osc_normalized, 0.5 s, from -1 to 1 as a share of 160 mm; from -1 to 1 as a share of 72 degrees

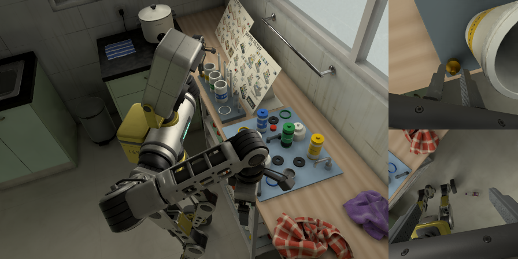R 368 -270 479, 0 0 -100, 0 -100 0, 110. L -59 760 72, 0 0 -100, 1 -100 0, 25. Base. Camera 412 -639 1158, -26 63 -74, 96 26 -12

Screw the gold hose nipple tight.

[0.000, 0.000, 0.000, 0.000, 0.000, 0.000, -1.00, -0.004, 0.005, -0.039, 0.000, 0.001, -0.039, 0.30, 0.000, 0.000, 0.000]
